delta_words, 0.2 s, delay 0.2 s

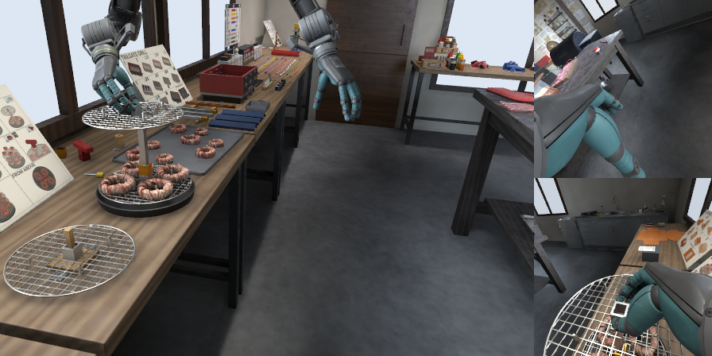R -317 259 958, 59 80 -12, -20 1 -98, 21, tips 15 28 124, 23 64 125, 6 64 126, -10 44 55. L 184 265 1024, 0 100 0, -63 0 78, 96, tips 15 12 123, 21 -106 124, 4 -106 125, -13 -107 122. Base. Camera 1368, 2 42 91, 100 -5 0

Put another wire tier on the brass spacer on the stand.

R right 11 down 11 away 6 tipaway 0 close 15t502517495i499492498m500492497r500500500 L left 1 B500500500
